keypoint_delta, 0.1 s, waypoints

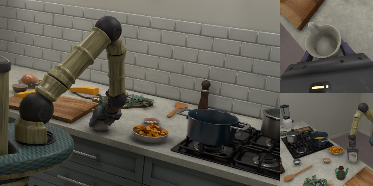R -117 668 1954, -31 71 63, 90 0 44, 77. Camera 1595, 2 25 97, 100 -9 0

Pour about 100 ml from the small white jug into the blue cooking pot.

R500505500509501505491500496
